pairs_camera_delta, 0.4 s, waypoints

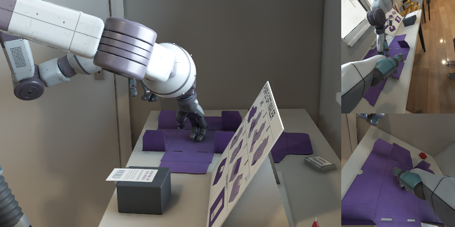R 61 101 1599, -3 99 13, 50 -10 86, 0, tips 83 118 98, 33 100 130, 7 103 135. L -113 -59 1802, -4 92 39, -57 -34 74, 0, tips 83 -118 98, 33 -100 129, 7 -105 137. Base. Camera 543, -4 -96 -27

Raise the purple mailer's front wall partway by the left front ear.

R: position x=-6 y=+26 z=+1 rotation rx=-4.0 ry=-1.5 rz=+3.3 thumb thumb_x=+0 thumb_y=+0 thumb_z=+0 index index_x=+0 index_y=+0 index_z=+0 middle middle_x=+2 middle_y=+13 middle_z=+9 | L: position x=+16 y=+3 z=+18 rotation rx=+1.1 ry=+21.5 rz=+6.4 thumb thumb_x=+0 thumb_y=+0 thumb_z=+0 index index_x=+0 index_y=+0 index_z=+0 middle middle_x=+0 middle_y=+0 middle_z=+0 | base forward=+0 left=+0 turn_left=+0.0
